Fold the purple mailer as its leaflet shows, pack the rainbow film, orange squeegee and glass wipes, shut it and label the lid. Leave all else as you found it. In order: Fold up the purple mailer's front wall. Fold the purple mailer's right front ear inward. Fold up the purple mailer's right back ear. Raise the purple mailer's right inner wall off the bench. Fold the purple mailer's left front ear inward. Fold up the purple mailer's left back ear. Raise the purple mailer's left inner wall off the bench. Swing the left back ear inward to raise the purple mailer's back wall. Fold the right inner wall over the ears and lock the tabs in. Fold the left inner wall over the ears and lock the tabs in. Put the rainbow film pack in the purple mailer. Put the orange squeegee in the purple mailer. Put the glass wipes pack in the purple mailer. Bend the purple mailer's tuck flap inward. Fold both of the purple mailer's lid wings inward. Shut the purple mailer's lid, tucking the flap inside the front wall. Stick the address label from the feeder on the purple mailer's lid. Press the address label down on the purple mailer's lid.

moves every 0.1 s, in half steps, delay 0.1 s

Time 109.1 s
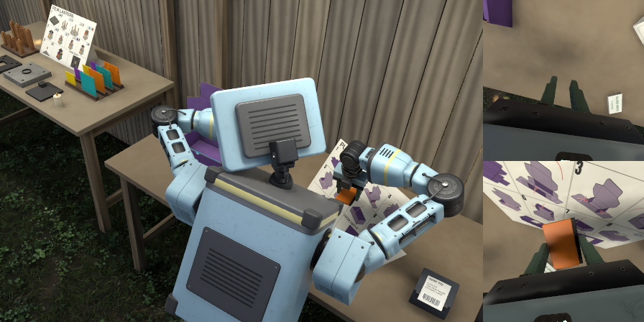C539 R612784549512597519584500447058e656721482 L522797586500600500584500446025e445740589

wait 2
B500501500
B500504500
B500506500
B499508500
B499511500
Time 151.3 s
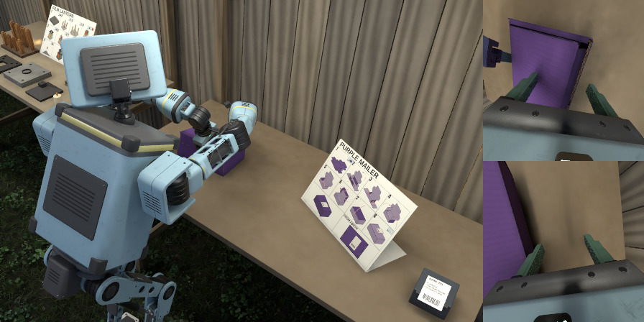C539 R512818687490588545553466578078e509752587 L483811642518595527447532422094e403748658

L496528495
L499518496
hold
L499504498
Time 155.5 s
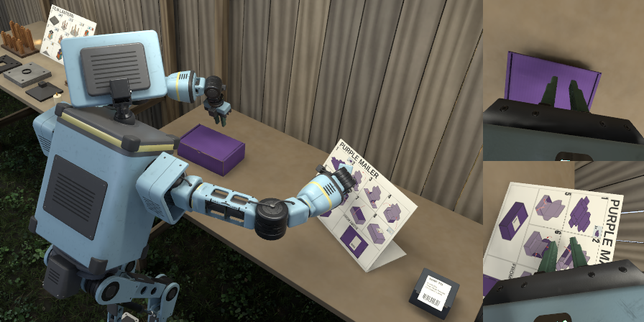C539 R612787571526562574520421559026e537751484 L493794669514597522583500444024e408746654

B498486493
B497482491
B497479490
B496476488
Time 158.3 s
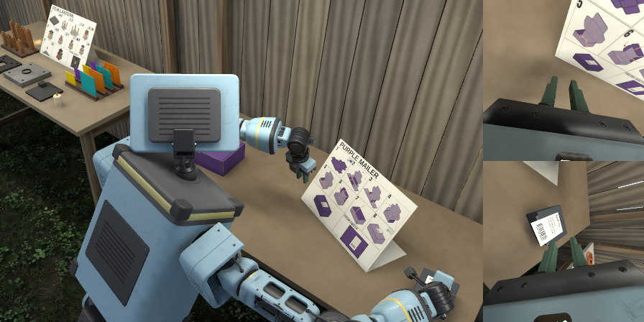C539 R663787454545562565535421551026e568751390 L574794580519597517565501424024e489746588

hold
R500500500 B500499500
R499500503 B500498500
R497500503 B499497500
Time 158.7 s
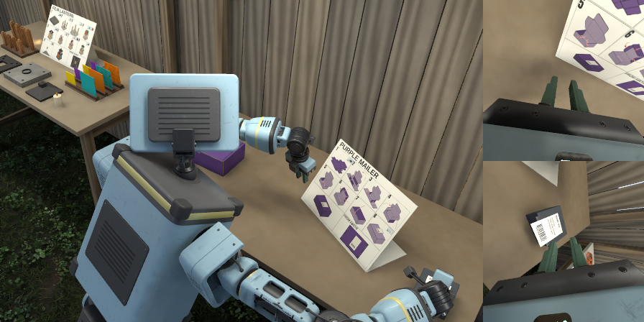C539 R663787455545562565535421551026e568751390 L574794580519597517565500424024e489746588

R497500503 B499497500
R497500505 B499497500
R496500508 B499496499
R495500510 B499495499
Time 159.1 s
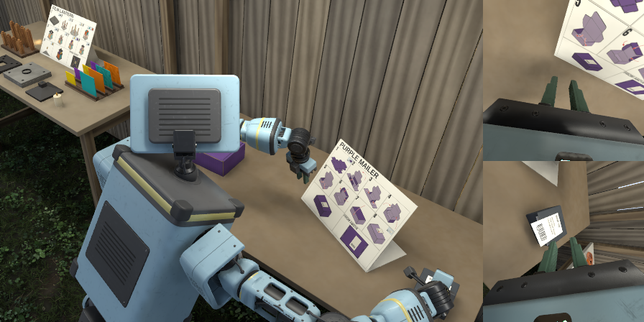C539 R663787455545562565535421551026e568751388 L575794578519597517565500424024e489746587

R496500508 B499495500
R495500510 B499494500
R494500513 B499494500
R494502513 B499493500
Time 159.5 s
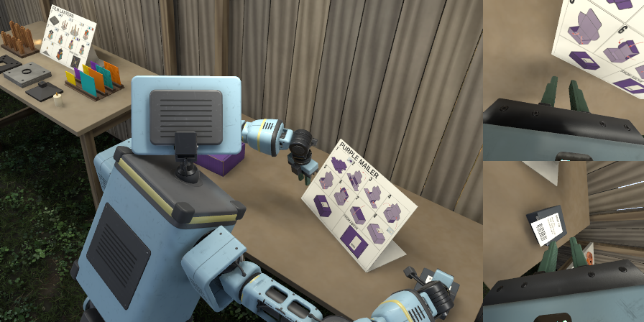C539 R663787454545562565535421551026e569751386 L576794576519597517565500424024e491746585

R492502513 B499492500
R490500514 B498492500
R490500514 B498491500
R489498516 B498490500
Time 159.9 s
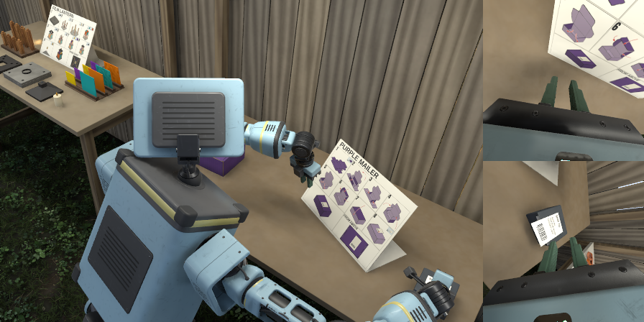C539 R663787454545562565535421551026e571751383 L578794573519597517565500424024e492746582

R491500518 B498490500
R492502520 B498490500
R488500521 B498489500
R486500521 B498488499
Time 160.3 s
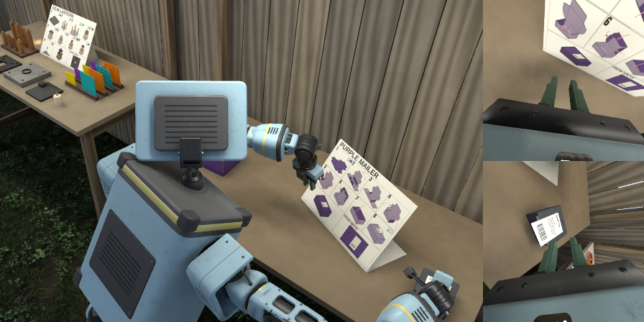C539 R663787455545562565535421551026e573751379 L580794569519597517565500424024e494746578

R488500521 B497488499
R488500521 B497487500
R487500523 B497487500
R485500524 B498487500
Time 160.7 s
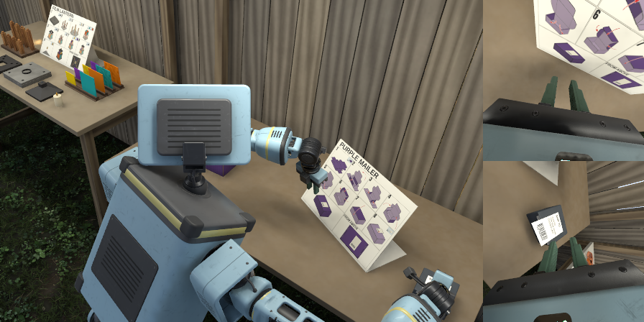C539 R663787454545562565535421551026e576751374 L583794564519597517565500424024e497746573

R485500524 B498486500
R485500526 B497486500
R487502525 B497485499
R485500526 B497485499
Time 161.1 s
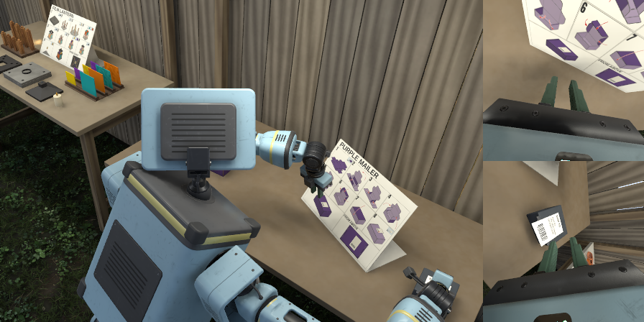C539 R663787454545562565535421551026e579751370 L586794559519597517565500424024e500746568

R484500527 B497485500
R484500528 B497484500
R484500528 B497484500
R484500527 B497484500
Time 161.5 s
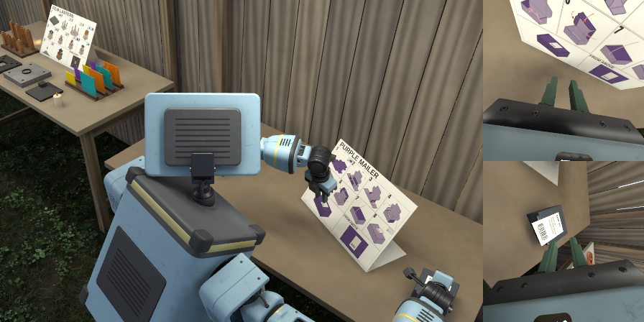C539 R663787454545562564535421551026e583751365 L590794553519597517565500424024e504746562

R482500529 B496484500
R483500531 B496483499
R482500529 B497483499
R484500528 B497483500
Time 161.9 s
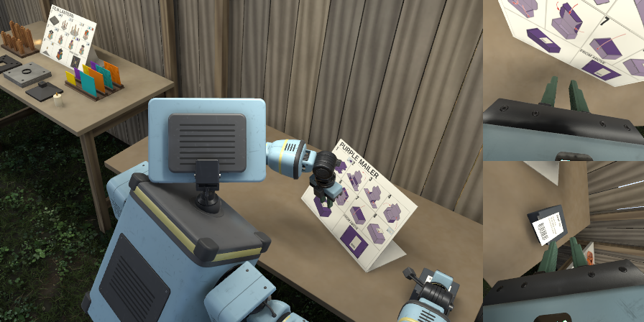C539 R663787453545562564535421551026e588750360 L593794546520597517565500424024e507746555

R483502531e509494509 B497483500
R481500532e510490511 B497483500
R482500529e510492511 B496483499
R482500529e511496513 B496483499
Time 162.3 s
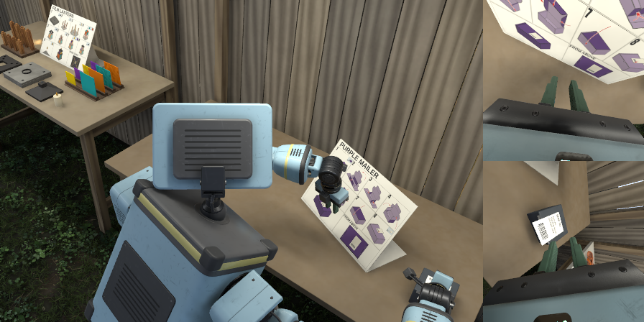C539 R663787454545561565535421551026e594749356 L597794539520597517565500424024e511745549

R484500528e511496513 B497483500
R483498531e509494516 B497483500
R483502531e509494516 B496483500
R482502529 B496483500
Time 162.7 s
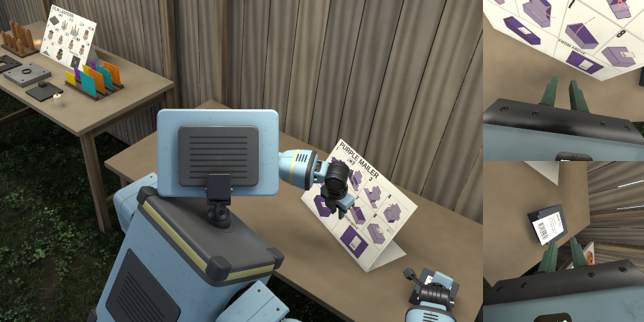C539 R663787453545562564535421551026e599748352 L601794532520597517565500424024e515746542

R482500529 B497483500
R483500531 B497483499
R485500530 B497484499
R482500529 B497484500
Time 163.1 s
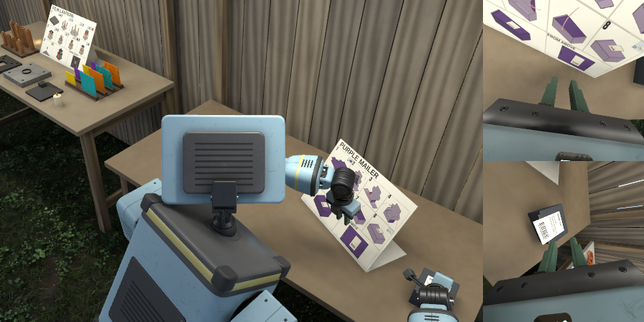C539 R663787453545562564535421551026e605747349 L605794526519597517565500424024e519746535

R482498527 B497484500
R484500528 B496484500
R486502528 B496484499
R484500527 B497484500
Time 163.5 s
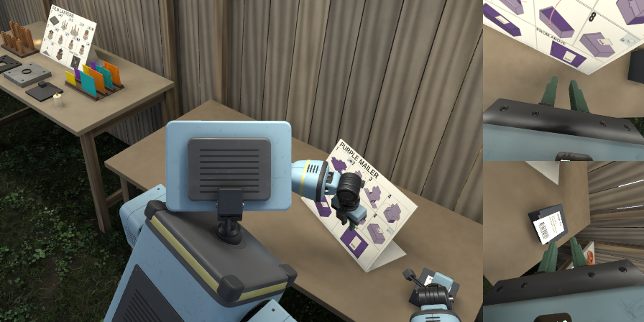C539 R663787453545562564535421551026e610747346 L608794519519597517565500424024e523746529

R484498527 B497485500
R486500528e509488522 Le502500499 B497485500
R485500526 B497486499
R487498523 B498486499
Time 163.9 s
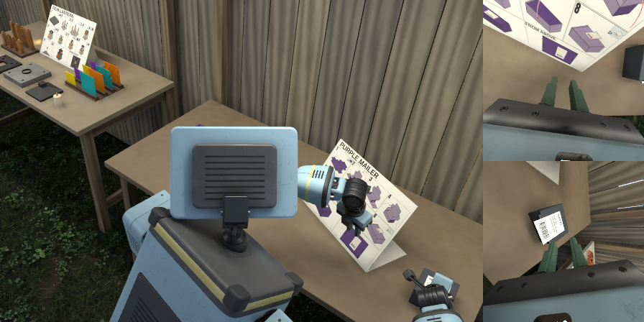C539 R663787453545561564535421551026e616745344 L612794513519597517564500424024e526746523

R487500523 B498486500
R487502525 B497486500
R487502523 B497487500
R486500521 B497488500
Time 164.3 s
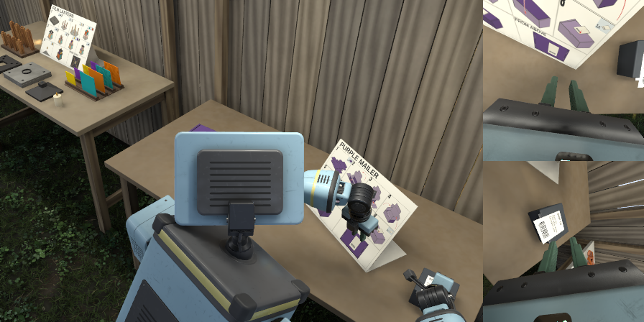C539 R663787452545562564535421551026e620745343 L615794508520597517564500423024e529746517

R488500521 B498488500
R488500521 B498489500
R489500518 B498489500
R489498518 B498490499
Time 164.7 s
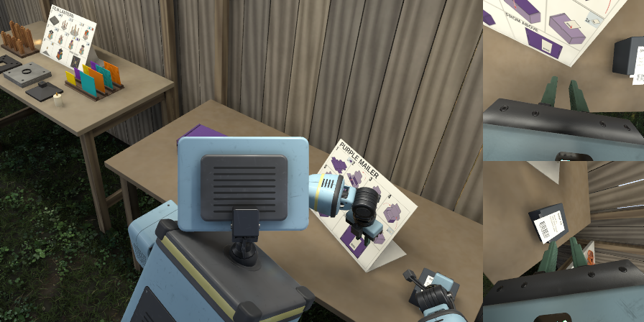C539 R663788452546562564535421550026e624744342 L618794503520597517564501423024e532746513

R489498518 B498490499
R491502518 B498491500
R492502515498500501500 B498491500
R494500513 B498492500
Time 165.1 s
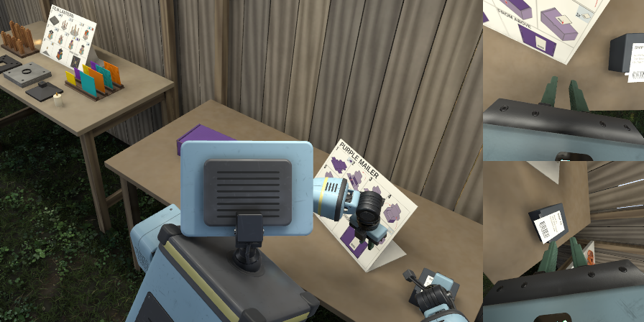C539 R663787452545562564535421551026e627744341 L620794499520597517564500423024e534746509

R494498513 B499493500
R492500513 B499493500
R494500513 B499493500
R494500508 B499494500
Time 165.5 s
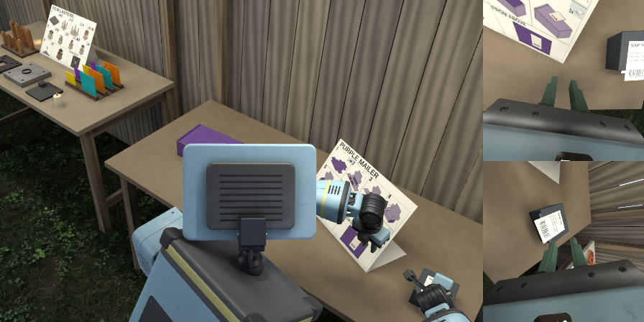C539 R663787452545562564535422551026e630744341 L621794496520597517564500423024e536746506

R496500508 B499495500
R494500508 B499496500
R496500508 B499497500
R497500505 B499497500
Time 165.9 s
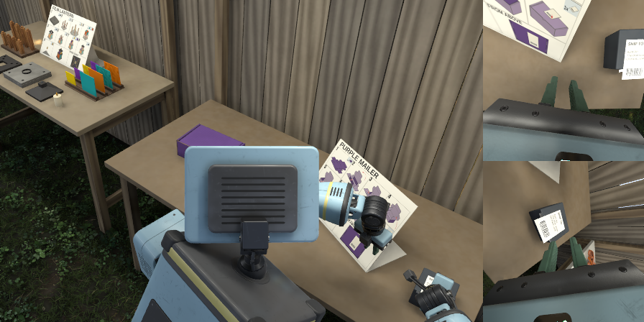C539 R663787452545562564535422551026e631744341 L622794494520597517564500423024e537746504

R497500505
B500498500
hold
hold
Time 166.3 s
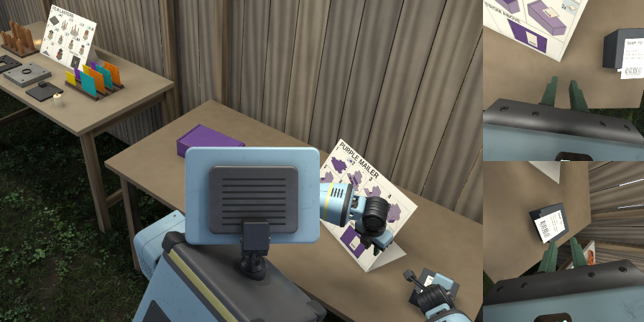C539 R663787452545562564535422551026e632744341 L623794493520597517564500423024e537746503

hold
hold
R499532498512500492500
R496562495522500484500
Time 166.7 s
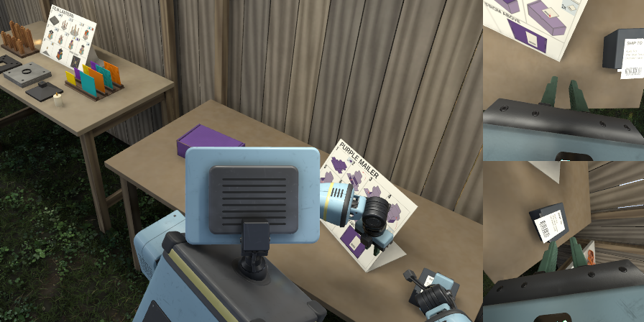C539 R663787452546561565534420550026e632744341 L623794494520597517564500423024e537746503

R493576492526498483500
R494568494528498482500
R494564496528498482500
R498554501528498482500
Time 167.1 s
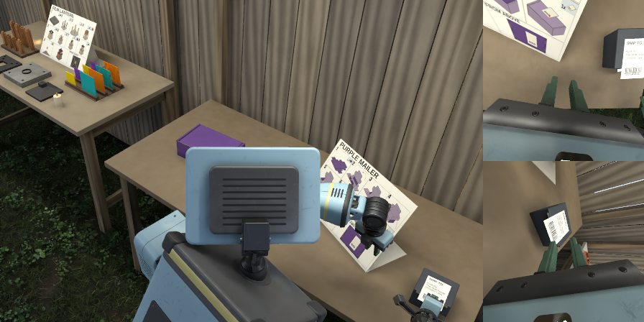C539 R662803451552541575523409534026e631759336 L623794493520597517564500423024e537746503

R501548502527500480500
R506542513529500480500
R517536526529500480500e483576525
R523524537521500487500
